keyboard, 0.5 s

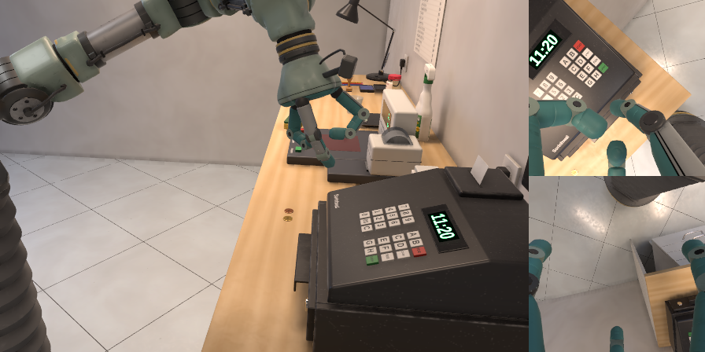R -390 152 437, 0 100 0, 79 0 62, 142, tips 0 -82 147, 71 41 147, -71 41 147. L 96 250 615, 29 91 -29, -44 -14 -88, 9, tips 0 0 147, 16 -10 108, -17 -10 108. Camera 1466, 0 41 91, 100 0 0

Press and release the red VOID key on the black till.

L> d89 f61 s25 k8 q9 l5
